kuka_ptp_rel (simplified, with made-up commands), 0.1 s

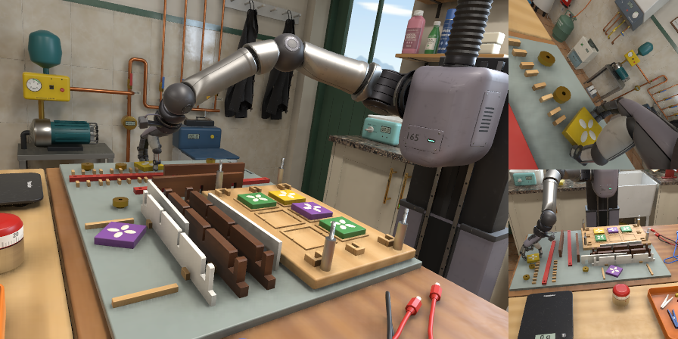R joints 112 29 16 57 103 57 -79, 601 -419 26, 0 -2 -100, 19 -98 2, 53, tips 14 7 104, 18 73 105, 3 73 105, -9 34 55. Torso joints 756. Base. Camera 856 425 261, -55 -80 -25, -84 54 12

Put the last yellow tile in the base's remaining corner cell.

GRIP(37.7)
SET_index({index_x -0.5, index_y -1.3, index_z 0.2})
